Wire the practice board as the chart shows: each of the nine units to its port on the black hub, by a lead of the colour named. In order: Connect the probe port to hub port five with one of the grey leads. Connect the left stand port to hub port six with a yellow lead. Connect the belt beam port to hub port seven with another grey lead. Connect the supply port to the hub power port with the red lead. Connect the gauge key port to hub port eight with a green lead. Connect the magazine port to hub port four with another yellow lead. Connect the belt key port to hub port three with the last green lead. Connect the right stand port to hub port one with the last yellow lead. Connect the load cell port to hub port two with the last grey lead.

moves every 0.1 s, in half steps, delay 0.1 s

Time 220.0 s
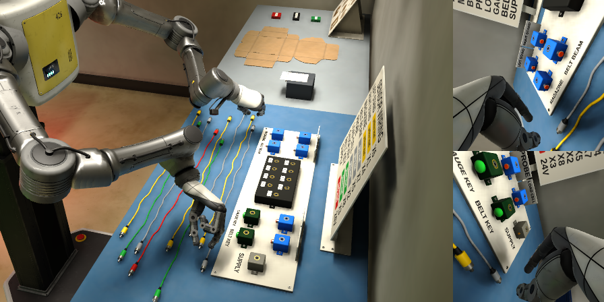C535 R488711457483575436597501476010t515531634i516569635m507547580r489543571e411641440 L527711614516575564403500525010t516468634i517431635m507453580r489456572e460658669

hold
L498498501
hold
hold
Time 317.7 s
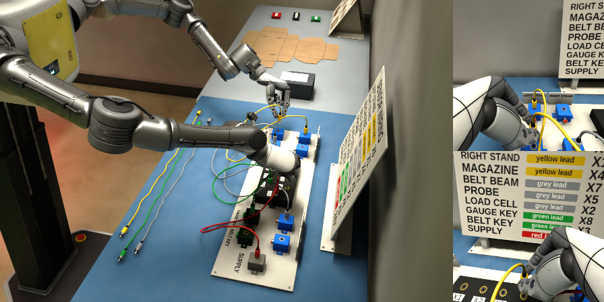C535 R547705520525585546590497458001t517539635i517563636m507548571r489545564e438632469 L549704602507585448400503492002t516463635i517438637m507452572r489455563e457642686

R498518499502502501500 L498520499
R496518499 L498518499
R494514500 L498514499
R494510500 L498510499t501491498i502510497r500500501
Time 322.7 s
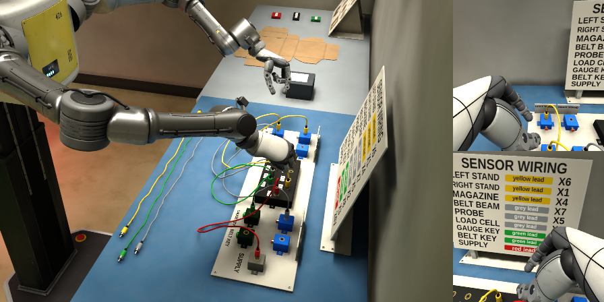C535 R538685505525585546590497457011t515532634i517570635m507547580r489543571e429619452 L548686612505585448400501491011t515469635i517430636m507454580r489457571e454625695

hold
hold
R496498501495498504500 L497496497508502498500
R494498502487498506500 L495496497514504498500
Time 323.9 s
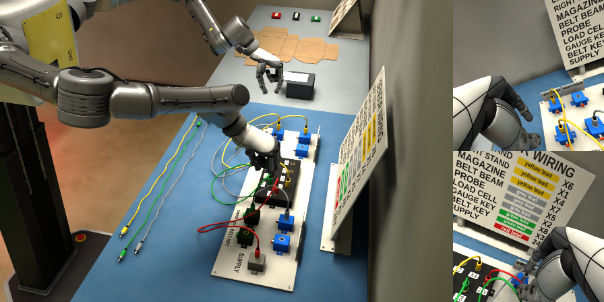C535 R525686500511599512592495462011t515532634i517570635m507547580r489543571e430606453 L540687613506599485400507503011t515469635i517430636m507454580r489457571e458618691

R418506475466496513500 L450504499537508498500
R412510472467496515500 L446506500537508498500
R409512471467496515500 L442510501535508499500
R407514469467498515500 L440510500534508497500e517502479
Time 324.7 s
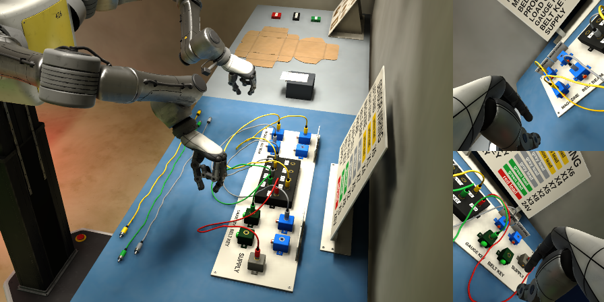C535 R487691486493593465595496470011t515532634i517570635m507547580r489543571e426595450 L517691616512593535402506518011t515469635i517430636m507454580r489457571e462618686

R404532468472498512500 L431532504531506498500e517530472
R405536470475498513500 L429536505529506498500e517534471
R407540469478498510500 L429538505525506499500e513538472
R409542469482498509500 L429542507521504501500e509544473
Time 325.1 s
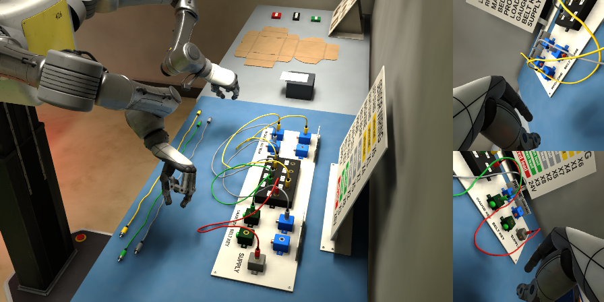C535 R467697478486583447596498472011t515532634i517570635m507547580r489543571e426598450 L503697618516583553403504524011t515469635i517430636m507454580r489457571e465625681

R409546469484500509500 L427546507517502502500e505550474
R411548470485500506500 L427548507515502500500e501554479
R420544474 L436542507e496548485
R432538477 L444538507
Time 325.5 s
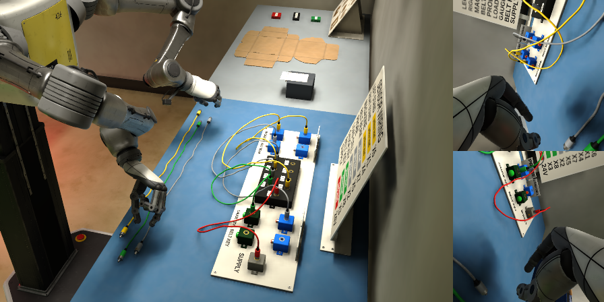C535 R447706471483576437596500474010t515532634i517570635m507547580r489543571e426606449 L488706621518575563404501527011t515469635i517430636m507454580r489457571e466635677

R445530480 L456530506502500501500
R461520486498500501500 L466522505
R479510493 L482510503
hold
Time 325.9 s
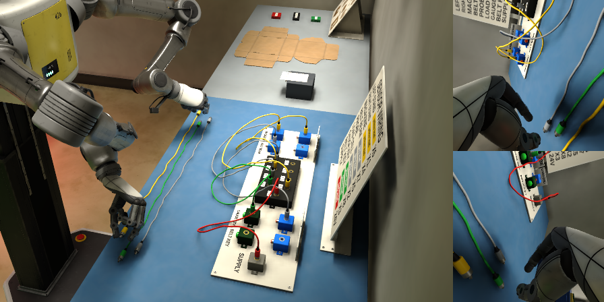C535 R436713467483575436596499474010t515532634i517570635m507547580r489543571e424613446 L478713622518574564404500527011t515469635i517430636m507454580r489457571e464643676

hold
hold
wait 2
L499500502
hold
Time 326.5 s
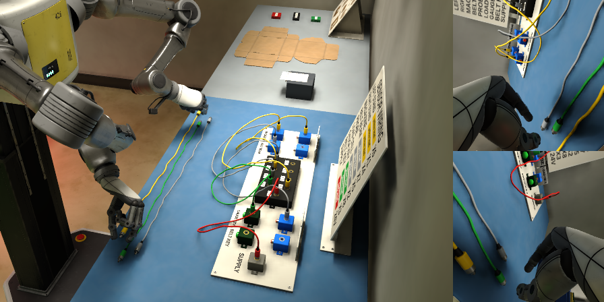C535 R435714467483574436596500474010t515532634i517570635m507547580r489543571e424613446 L478713622518574565404500527011t515469635i517430636m507454580r489457571e464643676

hold
hold
R499512502490500503500 L497512497510500497500t500497499i500502499e514506474
R497526505481500505500t501507498i501493498m500500499r500500499 L494528491517500495500t501492498i501508498m500499499r500500499e549484420
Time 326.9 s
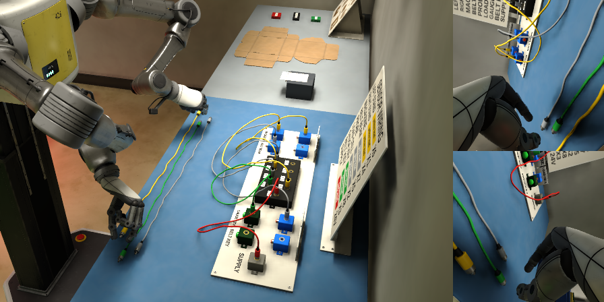C535 R435714467482574435596500474010t515532634i517570635m507547580r489543571e424613446 L478714623518574565404500527011t515469635i517430636m507454580r489457571e463643676

R497532505475500507500t500501500i500499500m500499500r500501500e547546558 L495534491523500494500t500498500i500502500m500499500r500500501e586436358
R499530502473500507500t500503499i500496499m500499500r500501500e555538574 L501526496529500492500t501492498i501507498m500500499r500500499e581428333
R499530502471500508500t500511497i501489497m500500498r500500498e553538581 L502524499531500492500t501486496i502513496m500500496r500500497e551458343
R497530505473500507500t500498501i500501501m500501500r500499500e541542576 L498526499527498493500t499503501i499498501m500500501r500500501e525490371
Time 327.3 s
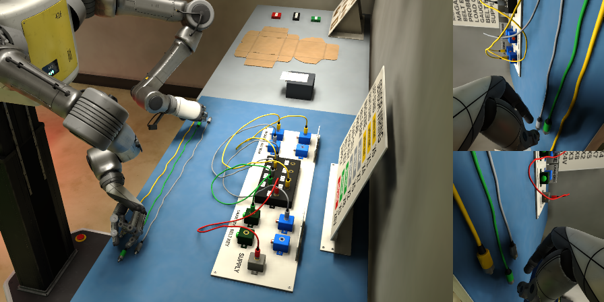C535 R435720467479559422596500474005t516535633i517566635m507546580r489544571e433622457 L478721622523559578404500528001t517462633i518436634m507453579r489457571e477634651

R497526505483498505500t499502500i500498500e524536549 L496526499517498495500r500500502e509504419
R497524503t499493502i499507502m500500502 L498524499m500500502
R492516502 L498516499m500500501
R488510503 L498508501t500501500
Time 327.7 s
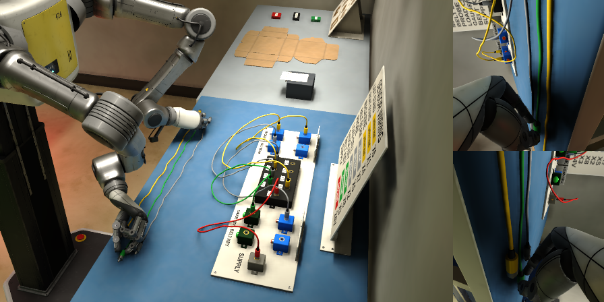C535 R434726467478550416597500474004t516536634i517565635m507547580r489543571e439630468 L478726622524549584404501527007t516466635i517433636m507453580r489457572e480635632

R489506505e503508510 L498506501
R488504503e508500514 L498504501
R492502502e509498516 L498502501
R494502502e508496512 L498502501
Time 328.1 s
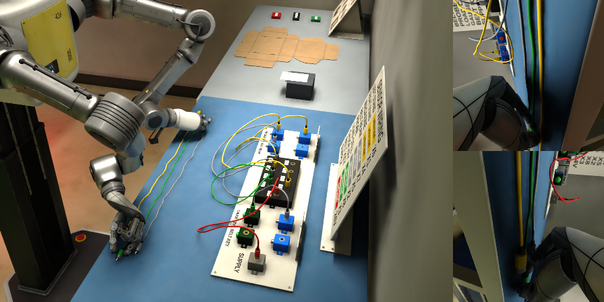C535 R432727468478550416597500475007t516534634i517568635m507547581r489543571e439631470 L478727622524550583404500527007t516466634i517433636m507453580r489457572e479636632

Re505498509
Li500499500
R498502501
Rt500499501
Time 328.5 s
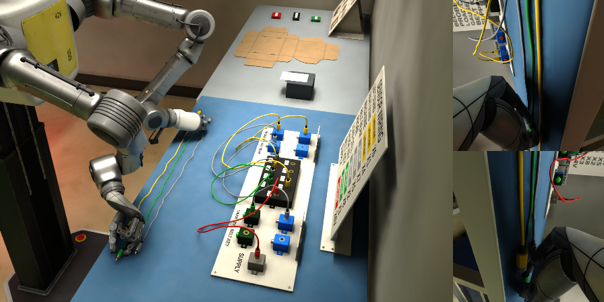C535 R432727468478550416597500474007t516534634i516569636m507547581r489543571e440631472 L478727622524550583404500527007t516466634i517433636m507453580r489457572e479636632

Li500499500
Ri500498500
Li500498500
Rt500501500 Lt500499500i500500501
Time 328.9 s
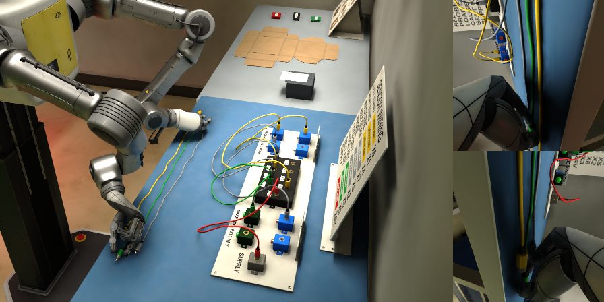C535 R432727468478550416597500474007t516534635i516568636m507547581r489543571e441631472 L478727622524550584404500527007t516466634i517433635m507453581r489457572e479636632

Rt501505500i501495500 Lt501495500i501504500
Rt501506500i501493500
Lt501494500i501507500
R498502499t501508499i501490499 Lt501494500
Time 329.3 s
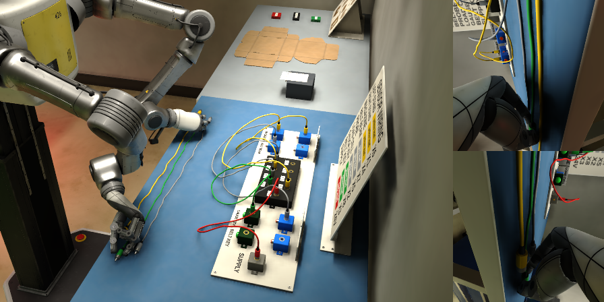C535 R432727468478550416597500474005t516535635i516567637m507547580r489543571e441631472 L478727622524550583404500527005t516464635i517434636m507453580r489457572e479636632

Rt502509499i502489499 Lt501493499i501508499
Ri502489498 Lt501496499i501505499
Rt501506498i501492498 Lt501493497i501509497m500500499r500500499
Rt501510496i502489496m500500498r500501499 Lt501488496i502513496m500500497r500500497
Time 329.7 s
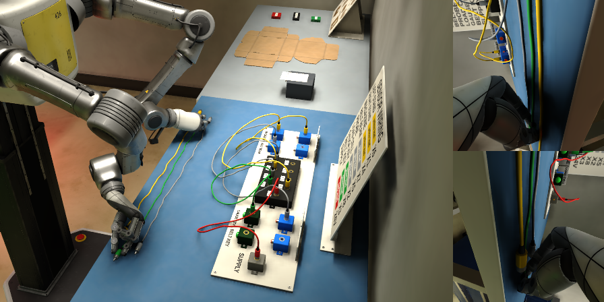C535 R432727468478550416597500474001t516537636i517563637m507547580r489543571e441631472 L478727622524550584404500527002t516463635i517437637m507453580r489457572e479636632

Rt502515495i503485495m500500496r500500497 Lt502485495i503515495m500500496
Rt502516495i503484494 Lt501486496r500500497
Rt502515495m500500497r500500497 Lt501486496m500500497r500500497
Rt502514495m500500497r500500497 Lt501487496m500500497r500500497
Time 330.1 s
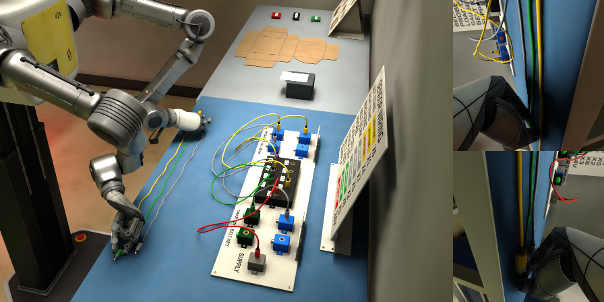C535 R432727468478550416597500474000t517539635i517563637m507547577r489543568e441631472 L478727622524550584404500527000t517461634i517438636m507453577r489457568e479636632

R498502499t502514496m500500497r500500497
Lt501487496m500500497r500499497
R498496499t502514496m500500497r500501497 L498494499
R498486501 L498486499t501487496m500500497r500499497
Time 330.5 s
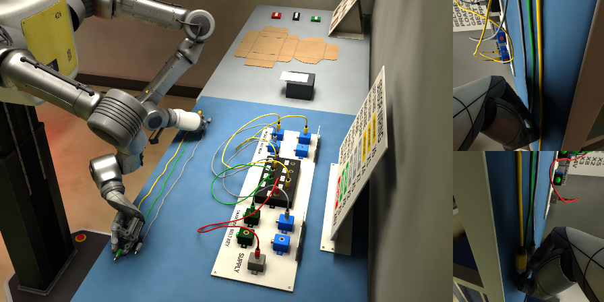C535 R432727468478550416597500474000t517539635i517562637m507547574r489543565e441631472 L478727622524550584404501527000t517461635i517438636m507453573r489456565e479636632

R499470502508502498500t501512496i502486495m500500497r500501497 L497468497492500502500t501489497i501513496m500500497r500499497
R497454505517502495500t501509498i501489497m500500497r500501498 L495454495483500505500t501493498i501509497m500500497
R499442511525500493500t501508498i501491498m500501498r500502499 L494444491473500507500t501493498m500499498r500499499e509430541
R502440516531500492500t501509497i502490497 L494440487469500508500t501491498i501509497m500499500
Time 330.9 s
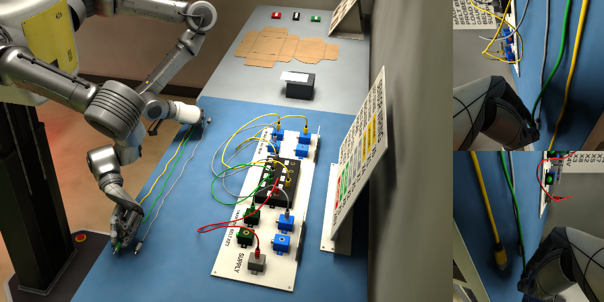C535 R432720469479558421597500474001t516538635i517562637m507547570r489545562e440624469 L477720621523558579404500527001t516462635i517438636m507452570r489455561e480631636

R501458512523500494500t501511496i502488496 L495456489477500506500t501489497i501510497
Rt502512496 L496482495t501488496i501511496m500500499
R500498500t501512497i501489497m500500499r500500499 Lt502489497i502510497r500499499
Rt501509498i501492498r499500500 Lt501493498i501508498m500500499
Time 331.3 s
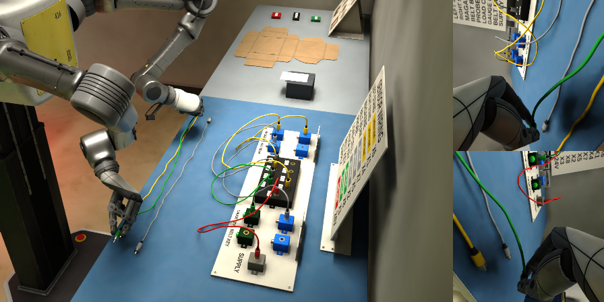C535 R433714471481568429597500474001t516538635i517562637m507548570r489546562e438612463 L476713618520569570404500528001t516462635i517438636m507452569r489454562e481620644

Rm500500501r500499501 Lm500500501r500500501
Rr500499502 Lm500501502r500501502
Rm500499503 Lm500501503r500501503
L497500503
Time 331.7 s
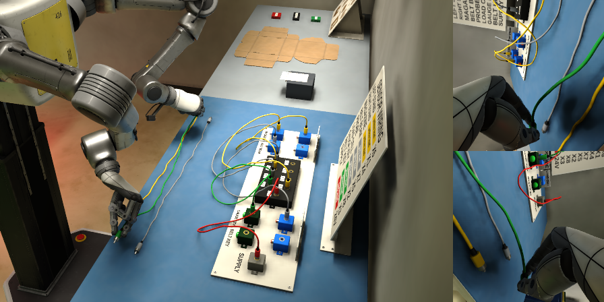C535 R433714471481568429597500474001t516538635i517562637m507548570r489545563e438612463 L477713618520568570404500527001t516462635i517438637m507452570r489454562e481620643

hold
hold
hold
R516482500504500499500 L512482484498500501500
R535466501505502496500 L526464468494500502500
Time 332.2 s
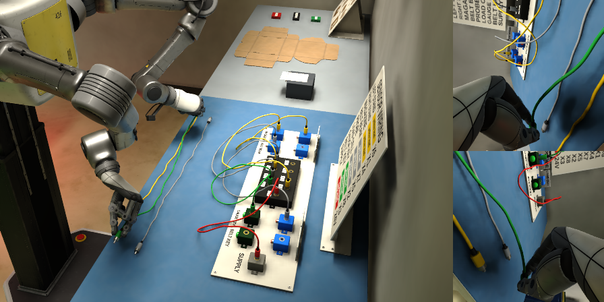C535 R433714471481568429597500474001t516538635i517562637m507547572r489545563e438612463 L477714619520568570404500527001t516462635i517438637m507453572r489455564e481620644

R552452502507502496500 L537450455492500502500e504444493
R563442502511502495500 L543444447488502503500
R567438502512502492500 L548438441485502504500
R569438502516504491500 L552438440483502505500e495434505
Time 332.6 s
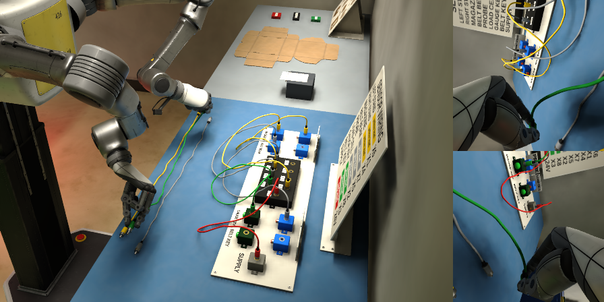C535 R444704471482573434596499473001t516538635i517562637m507547572r489545563e435598460 L485704609519573566404500528001t516462635i517438637m507453572r489455564e481609643

R569440502520504490500 L553440438479502506500
R570442499524504487500i502490497r500500501 L555442435474502505500t501492498i501509497
R568448500525504485500t502510497i502489496m500500499 L557446437471502506500t501491498i501510497
R566454499527506484500t502512497i502487496m500501498r500500499 L557454437467502509500t501490497i502511496m500499499r500500499e489468522
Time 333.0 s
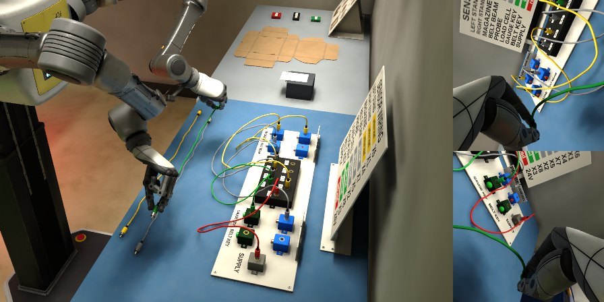C535 R460692472486582445595496470001t516538635i517562637m507547572r489545563e427584454 L497692595516582554404500529001t516462635i517438637m507453572r489455564e480597645

R564460499531506483500t502513496r500501498 L558462439465502509500t502488496i502511496m500499498r500499498
R562468498533506483500t502514495i502486495m500501497r500501497 L558468439465504508500t502487496i502513496m500499497r500499497
R557474497531506483500t502515495i503484494 L558472439465504508500t502486495i502514495
R553480498531506483500t502514495 L558480439465504508500t501486496m500500498e499510513
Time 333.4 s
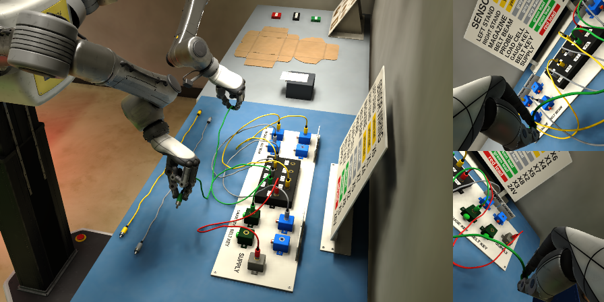C535 R475684473494593465593493464001t516538635i517562637m507548570r489546562e417579447 L510684580511594533405500530001t516462635i517438636m507452570r489454562e478592650

R551486498533506483500t502515496m500500499 L557486443463502510500t502487496e502516506
R551490498533506483500t502515496i502485495 L555490444463502510500t502487496e504522499
R549494499531506483500 L555494444465502508500
R547498498531506483500 L555496444465502508500
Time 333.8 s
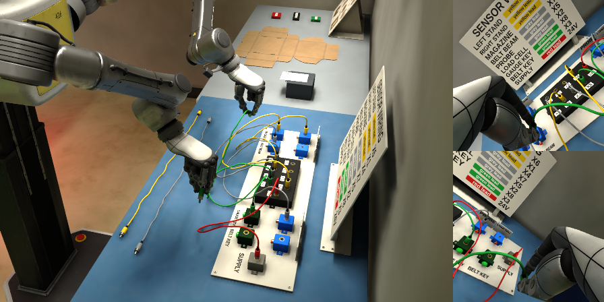C535 R488680473504599487590491458001t516538635i518561636m507549568r489546561e412580442 L522681565503600508405501532001t516462635i517439636m507451568r489454561e478594651

R547500498532506481500 L555502444463502508500
R545506498533508483500 L553506444463502508500
R543510497531508483500 L552510446465502508500
R541512499531506483500 L550514449465502508500e509554473
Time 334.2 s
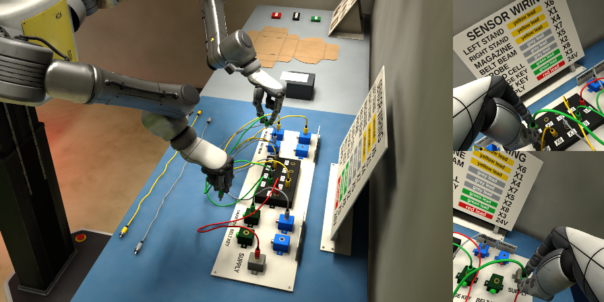C535 R499681474516598510587491451001t516538635i517562637m507549568r489546561e409586438 L534680551496598482406502533001t516462635i517439636m507451568r489454561e480602648

R539520500533506483500 L549522451465502508500e509560466
R535530499531506483500 L546530454465502508500e508566461
R531548498529506484500 L538550458467502507500
R525564499523506485500 L532566466472502505500
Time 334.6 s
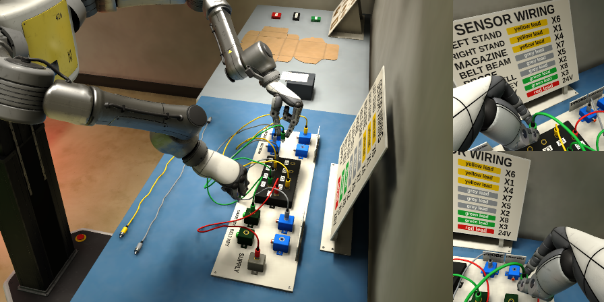C535 R509684474528591531583493445001t516538635i517562637m507549568r489546561e409595435 L545684539489590458406504535001t516462635i517439636m507451568r489454561e482612641

R515574502514504492500 L519576480485500504500
R505572505 L508574492494498502500
R497558505 L500560500
R495542504 L495542504
